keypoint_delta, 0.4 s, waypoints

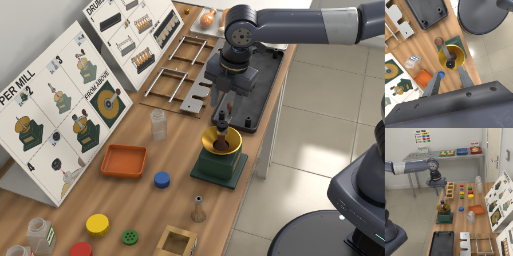R 79 753 833, -11 99 1, 86 10 -50, 44. Camera 976, 0 70 71, 100 0 0

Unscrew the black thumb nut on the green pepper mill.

R486529500559507528485496469
